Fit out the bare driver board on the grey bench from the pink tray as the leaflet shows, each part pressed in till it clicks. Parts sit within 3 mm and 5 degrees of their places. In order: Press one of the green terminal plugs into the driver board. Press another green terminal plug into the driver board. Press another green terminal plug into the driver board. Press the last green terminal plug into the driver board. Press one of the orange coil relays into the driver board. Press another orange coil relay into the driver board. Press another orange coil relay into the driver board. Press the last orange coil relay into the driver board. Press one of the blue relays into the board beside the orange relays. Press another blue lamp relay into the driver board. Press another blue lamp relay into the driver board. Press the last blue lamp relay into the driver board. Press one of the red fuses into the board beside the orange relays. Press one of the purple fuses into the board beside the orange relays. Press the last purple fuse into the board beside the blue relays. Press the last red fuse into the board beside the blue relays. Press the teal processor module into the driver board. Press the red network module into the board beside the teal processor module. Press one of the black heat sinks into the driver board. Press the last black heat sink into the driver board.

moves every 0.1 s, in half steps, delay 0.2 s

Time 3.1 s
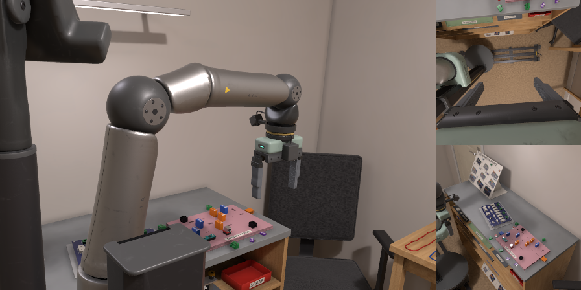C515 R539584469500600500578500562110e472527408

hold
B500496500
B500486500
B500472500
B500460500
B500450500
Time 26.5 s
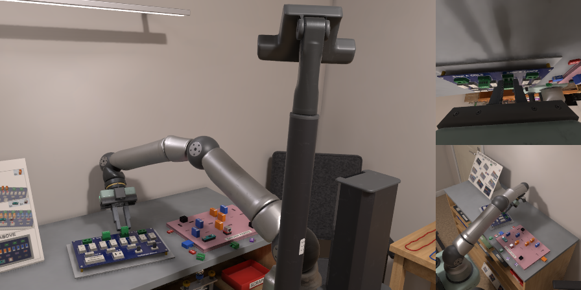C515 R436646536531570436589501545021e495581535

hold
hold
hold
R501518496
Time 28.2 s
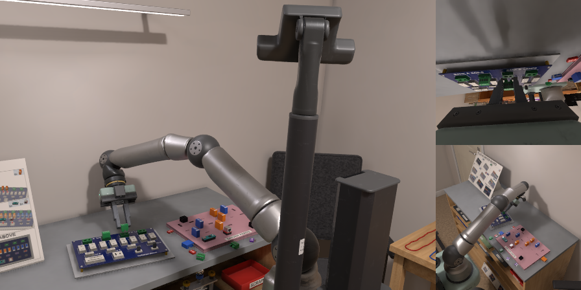C515 R436644536532571437589500545021e496579534

hold
hold
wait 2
R500502500504500501500
R500506500508502503500
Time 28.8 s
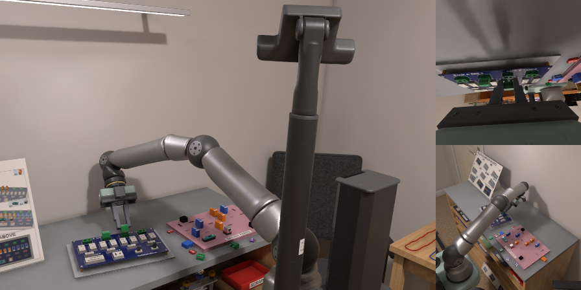C515 R436645536532571437589500545021e495580534

R500506500
R499508502503500502500
R500510500
R502512497
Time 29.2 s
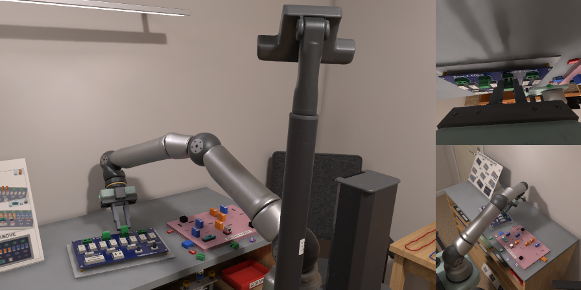C515 R435646536530574440590500545021e496578533

R502514497
R501514496
R502518494
R502522494
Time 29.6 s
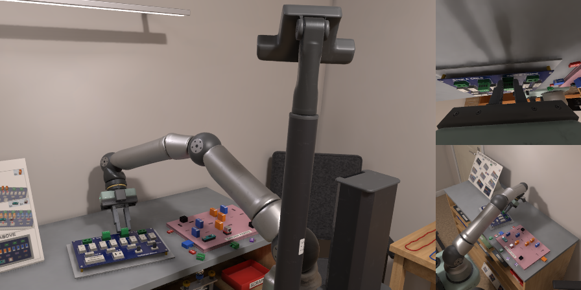C515 R436648536529574440590501544021e496578534

R503524492
R503522492
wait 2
R501512496
R500504497
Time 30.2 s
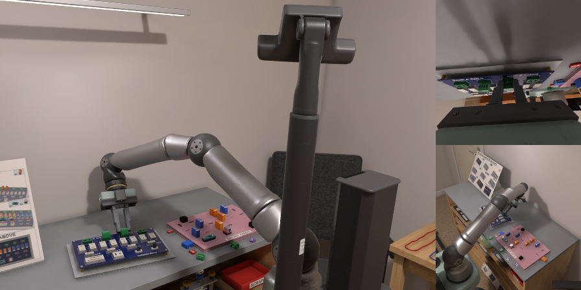C515 R436648536529574440590501544021e496578534

R500498500
R500494500
hold
hold
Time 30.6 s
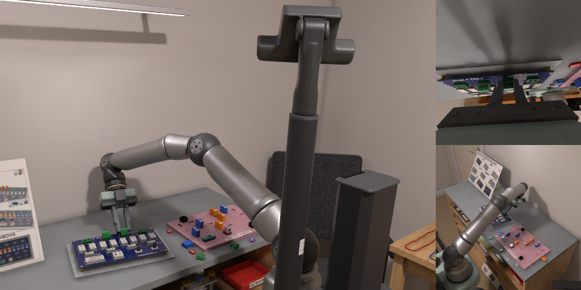C515 R436648536530575441590500545021e496578533

R500494500498500499513
hold
hold
hold
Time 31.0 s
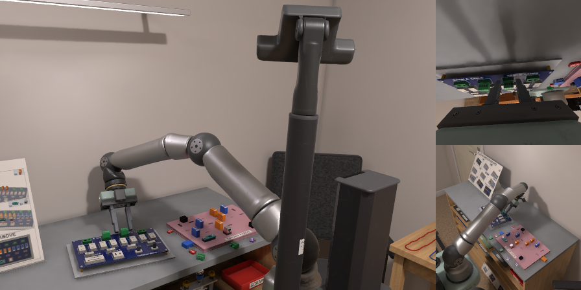C515 R436647536530575440590500545034e496578533

R500492500
R500474500
R500460500e507490500
R500456500
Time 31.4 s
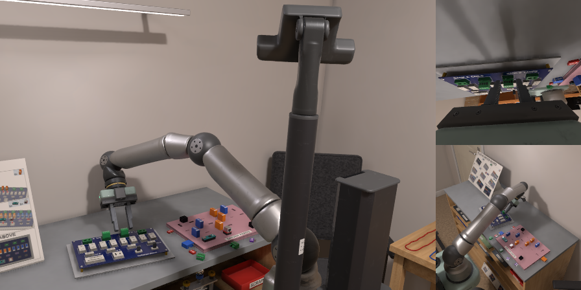C515 R435644536530574440590500545034e496577533

R499468502
R498486499
hold
hold
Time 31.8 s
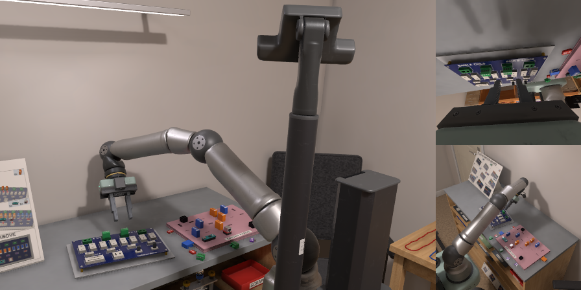C515 R435637536530574440590500545034e497575533

B500496500
B500484500
B500468500
B500458500
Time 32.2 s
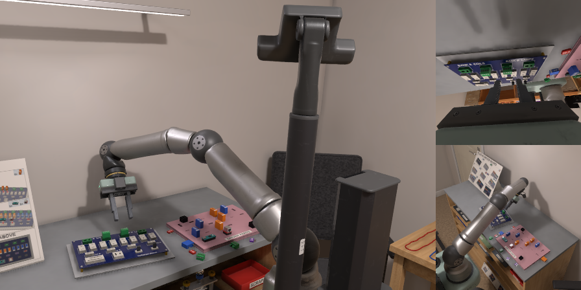C515 R437638538530574440589500545034e500575534

B500459500
B499470500
B499487500
hold
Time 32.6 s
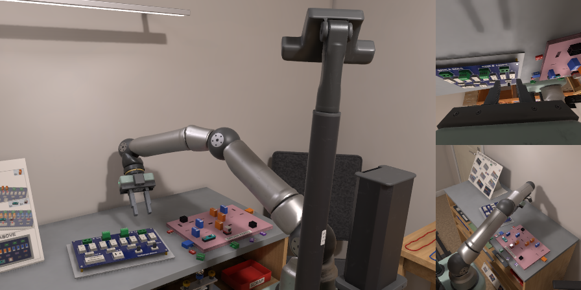C515 R451638549530574440590500544034e513575545

hold
hold
hold
hold
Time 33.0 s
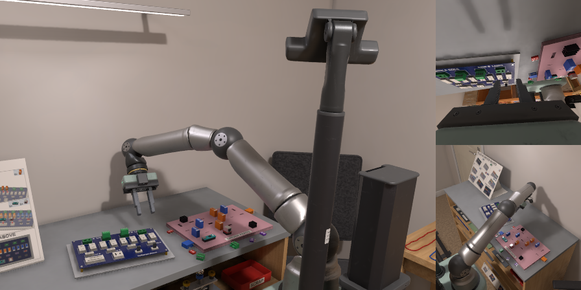C515 R451638548530574440590500545034e513575545

hold
R504500498503502502500
R510500493509506504500
R524498481523512510500
R539500469535520514500
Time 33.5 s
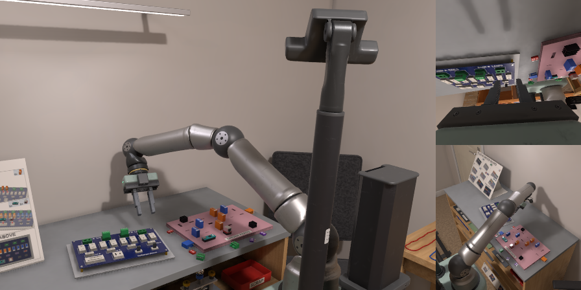C515 R452638548527577442590500543034e516571544

R553498460545526517500
R557500458552530517496
R561498456556530515500
R561500456557530511500
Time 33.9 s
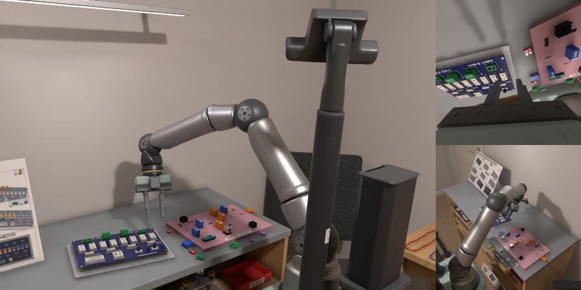C515 R463638539509594467597500525030e534545527

R561500453558532506500
R561500453559532502500
R561500456558530499500
R561500456558530496500
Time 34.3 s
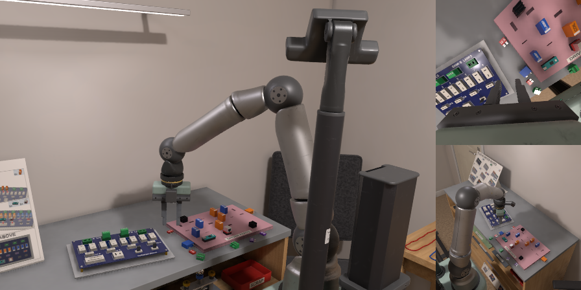C515 R476638529500599511600500500030e548530500

R559500455556530492500
R557502455556530489500
R552510461551528489500
R541518469541524489500
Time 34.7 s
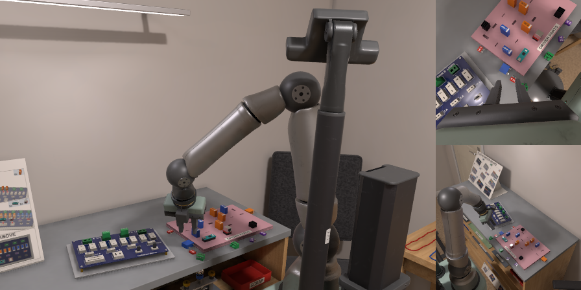C515 R490638519512585551598500478030e551528490

R527534481526516492500
R514548491514508495500
R505540496505504496500
R501526498
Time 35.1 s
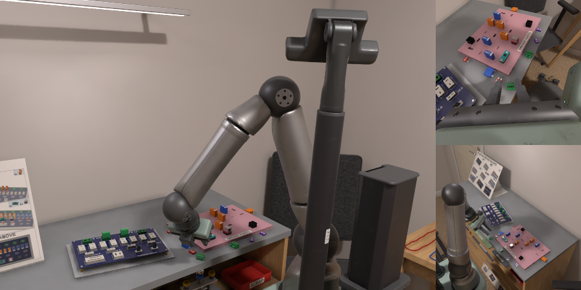C515 R496645514523571566594501466030e537533491

R501512498
hold
R500500500
hold
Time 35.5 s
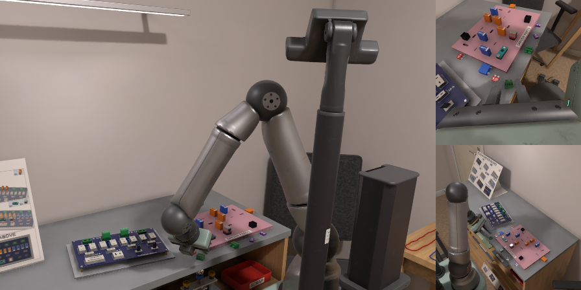C515 R496648514525571566594500465030e533534491

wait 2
R502510501e491504508
R502518501e484508511
R500520503
R500520500
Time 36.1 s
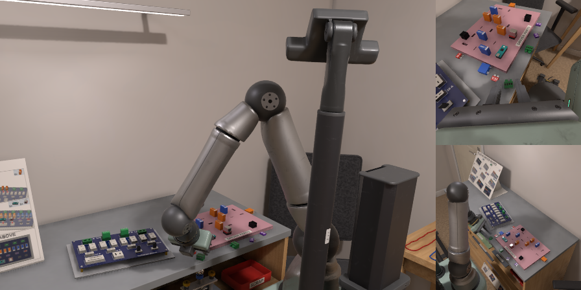C515 R497651514525571566594500465030e532535493

R500516500
R500510500
R500504500
R498502499
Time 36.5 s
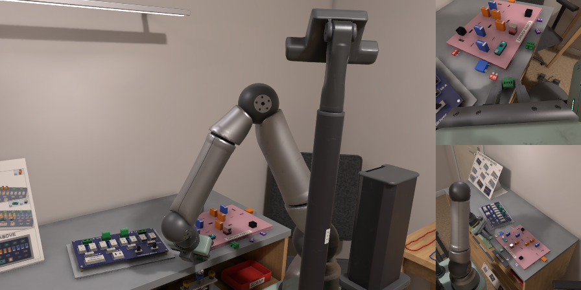C515 R497654515525571566594500465030e529536493

R500502500502500501470
hold
R500500500
hold
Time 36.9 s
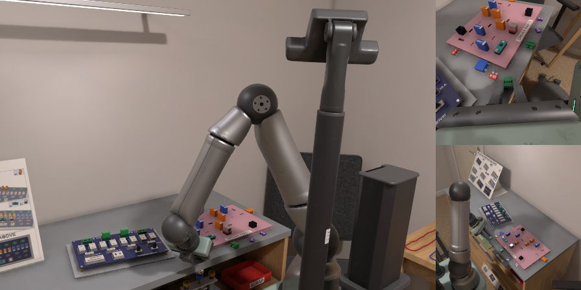C515 R497654514524570567594500465021e528537493

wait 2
R499484502
R499462502497498500500
R491440506490494503500
R479426512481490506500
R466422519467484507500
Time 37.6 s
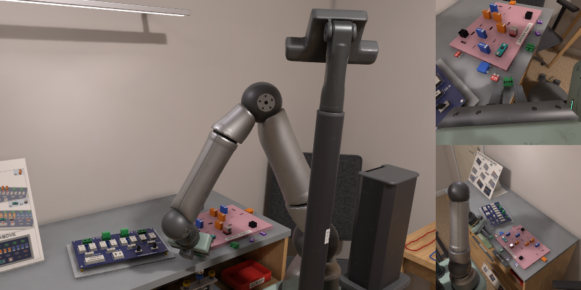C515 R496648515523572565594500467021e537533492

R452426527456478512500
R445448533449474511500
R442470534446470509500
R438488536444470505500
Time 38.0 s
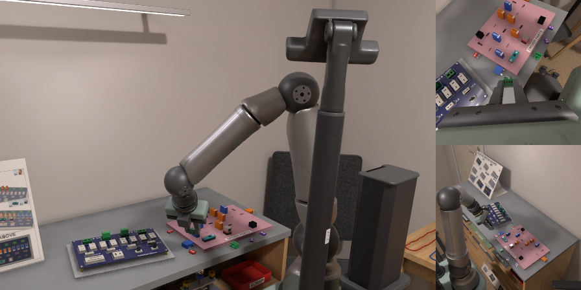C515 R487632520510589545598500480021e556527489

R438496536443470502500
R437502533443470499500
R440502533441470498500
R439502534442470494500
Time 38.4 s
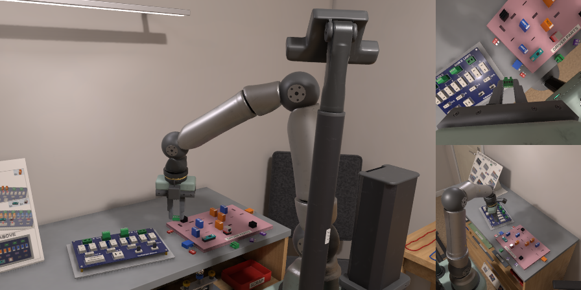C515 R474629528501600504600499502021e548531501

R439502534444470491500
R439502531445470486500
R441504531446470485500
R449514527453474482500
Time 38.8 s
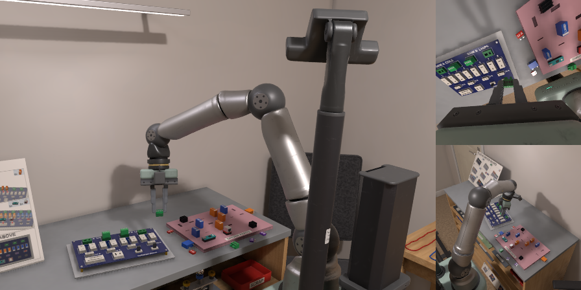C515 R460629535510592462597500525021e529547526

R460526520462478484500
R474548511476486489500
R486564505488494493500
R496550499
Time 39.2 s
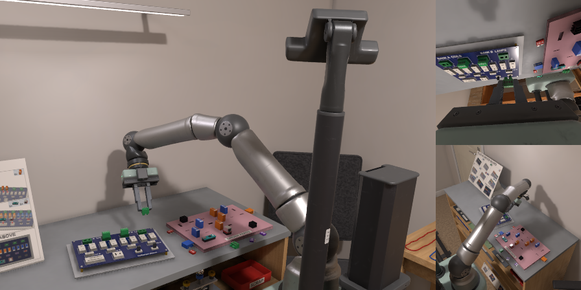C515 R449633541528573438591501542021e511572540

R498528499501498498500
R501512498
R500508500
hold
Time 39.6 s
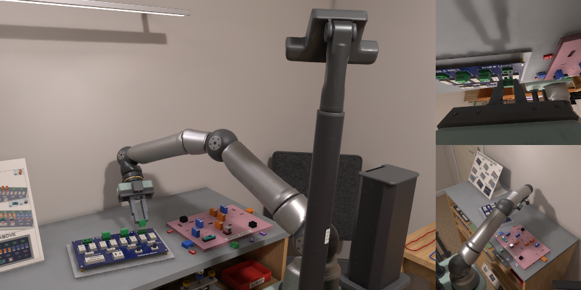C515 R448642541531571437590500544021e509576541

hold
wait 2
R500502500
hold
hold
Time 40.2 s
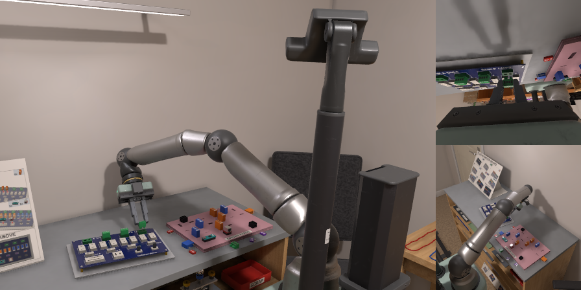C515 R449643542531571437590500545021e509577541

hold
R500506500
R500510497
R500510497
R500508500
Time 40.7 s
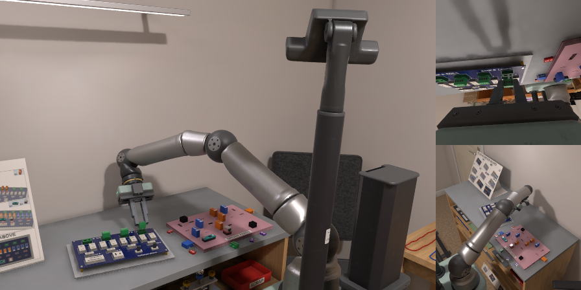C515 R449644541532571437590500545021e509577542

R500512500e504506508
R501516498
R502518497
R504520495
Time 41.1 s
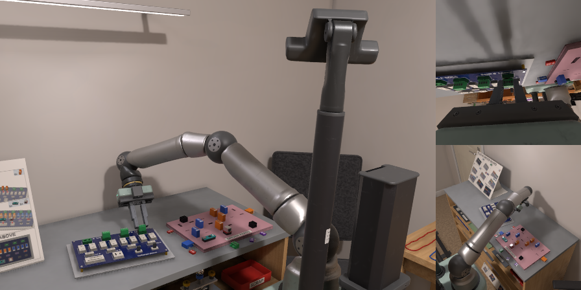C515 R449646541531571437590500544021e509578543

R502522494
hold
hold
R502512497
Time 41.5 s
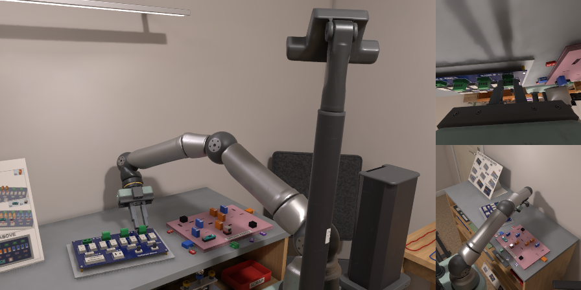C515 R449647541531570436590500544021e509579543

R501502498
R500498500
R500494500
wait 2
R500494500498500499513
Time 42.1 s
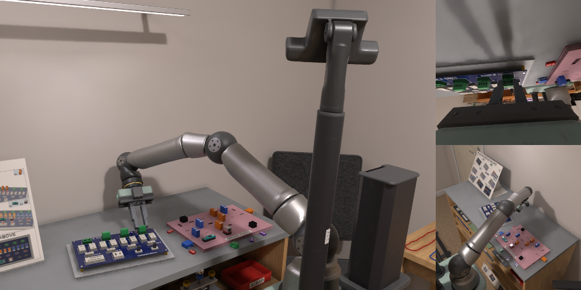C515 R449647541531571437590500544021e509578543

hold
hold
hold
R500494500
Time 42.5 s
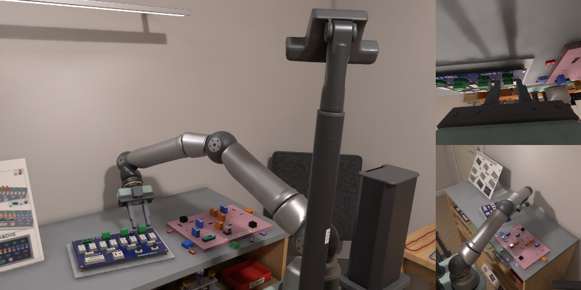C515 R449646541531570436590500544034e509578543

R502478501
R513468500503500502500
R532468497508498503500
R563474493512494507500
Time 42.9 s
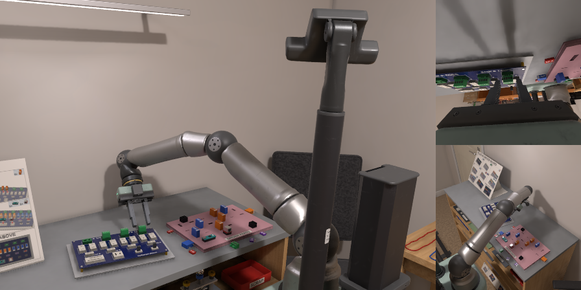C515 R449643541531571437590500544034e510575542

R593488490517490510500
R614496488523488512497
R621500489525486514500
R627500488525486514500
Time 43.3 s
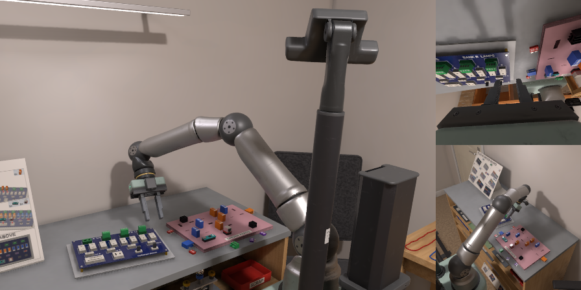C515 R465638540530579447587501549033e527554535

R627500488524486515500
R625498487524486515500
R625498487524486515500
R617504488521488516500
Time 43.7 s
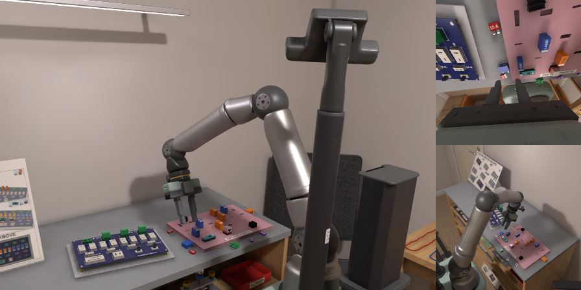C515 R493639537524591465581501558031e548535517

R604514491519490514500
R578528493514492511500
R545544494508494506500
R518546499
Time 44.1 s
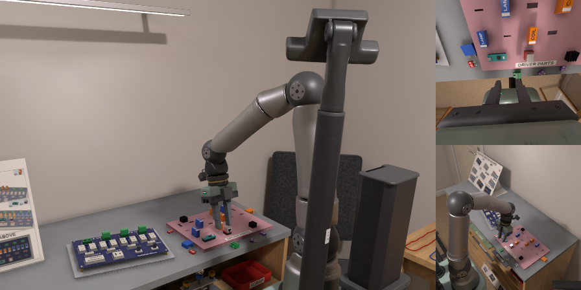C515 R518641534515597482576500565031e562527496

R507532500
R502518501
hold
hold
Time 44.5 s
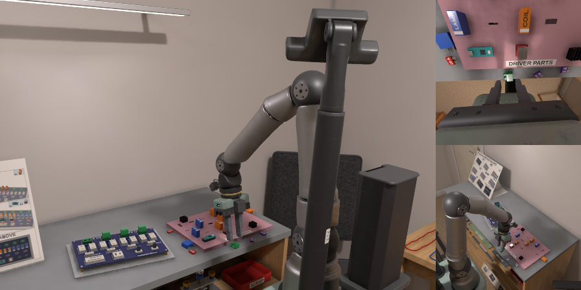C515 R522649533514598484575500566031e561528499

hold
hold
hold
R498510499
R497518500
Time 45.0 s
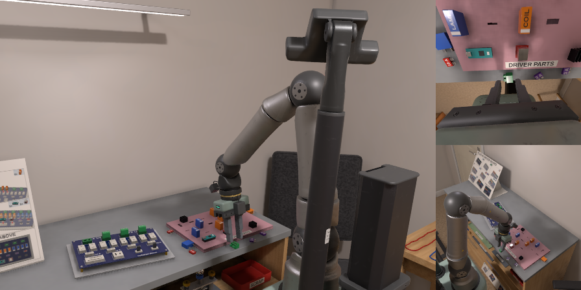C515 R522650534514598484575500566031e561528500

R499520502
R500520500
R501516498
R500510500
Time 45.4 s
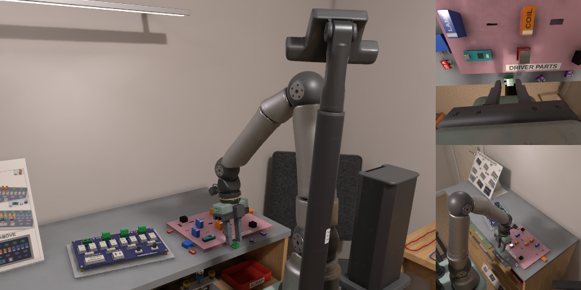C515 R522653534514598484575500566031e559529503

R500506500
hold
hold
R500500500500500500469
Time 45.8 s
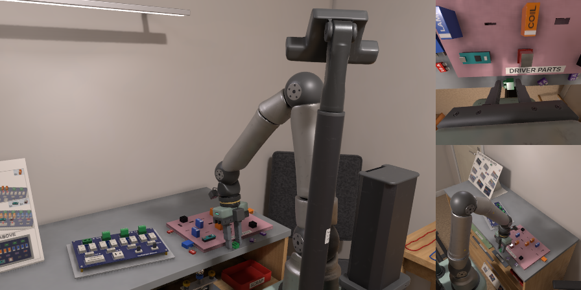C515 R522655534514598484575500566031e558529505

hold
hold
hold
hold
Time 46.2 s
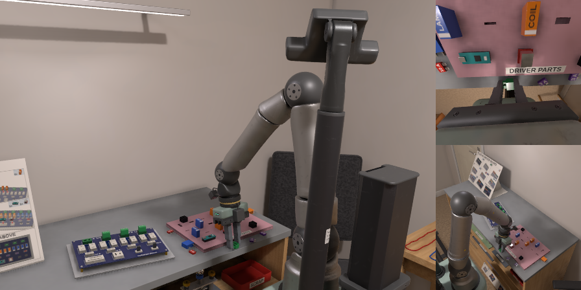C515 R522656534514598484575500566022e558529505

hold
R499480502
R496458505
R487436518500498500500
R471424535500494500500
R451430561500490500500
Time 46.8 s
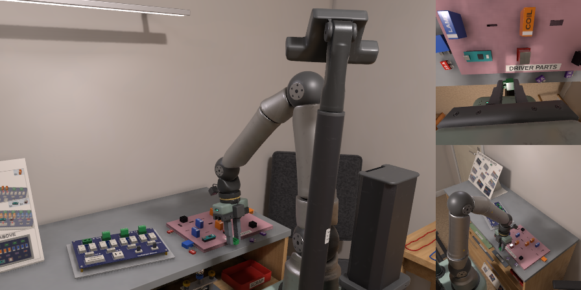C515 R521649535514598484575500567022e561528499

R433448585500488500500
R424474598500486500500
R420492600500486500500e457536600
R420500600500486500500e453546602
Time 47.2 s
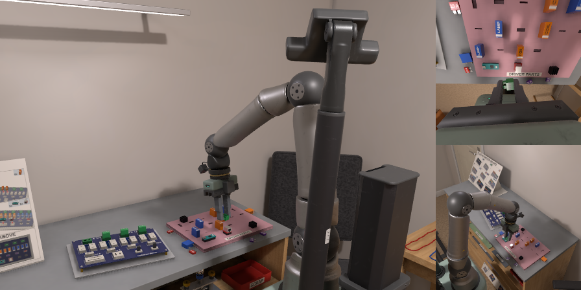C515 R509635550515598485569500572022e556531509

R421506601502484501500
R418520601502484501500
R420540600502486501500
R428566591502488501500
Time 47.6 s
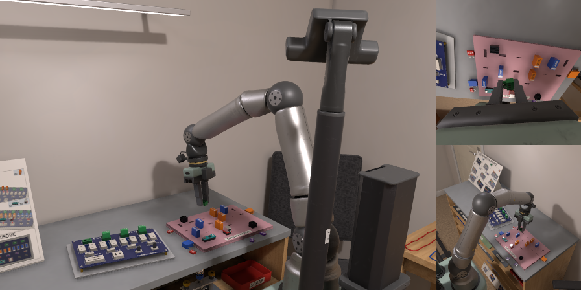C515 R492635572516598487560500580022e545542531

R439578574502488501500
R460564550502492501500
R481542526
R493528510502498501500
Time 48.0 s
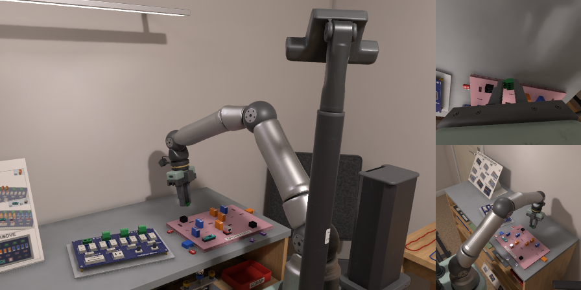C515 R477649590517598488553501585022e533559546

R496524502
R498514499
R500508500
R500506500
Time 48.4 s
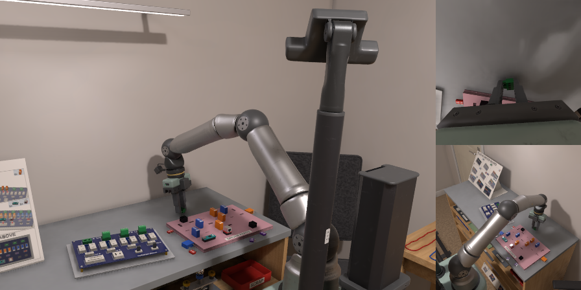C515 R475655592517598489552500585022e531562547

R500504500
hold
hold
R500500500500500500513
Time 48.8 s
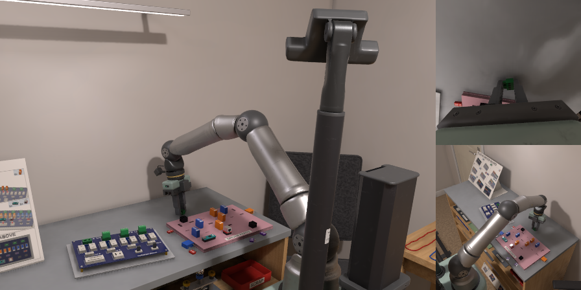C515 R475656592517598489552500585022e531562547

hold
hold
hold
R500498500
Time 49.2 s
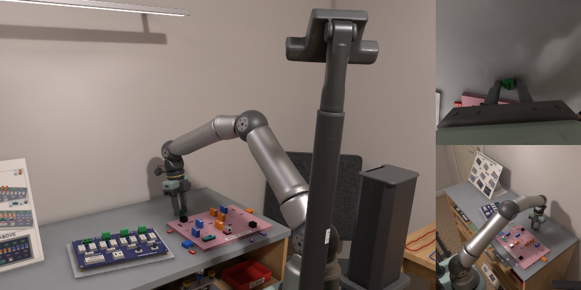C515 R475656592517598489552500585035e531562547

R500482500
R500462500
R500442500
R500432500
R500438500
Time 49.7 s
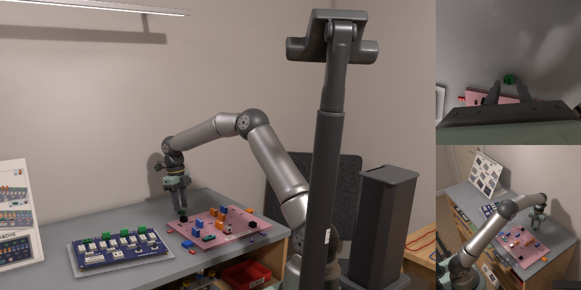C515 R475648592517598489552500585035e532559545

R500454500
R500476500
hold
hold
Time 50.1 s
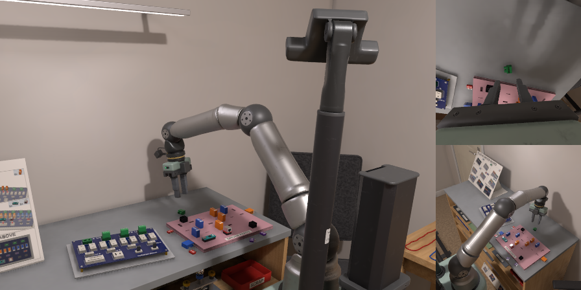C515 R475637592517598489552500585035e533556543

B500501500
B500509500
B501522500
B501536500
B499547500
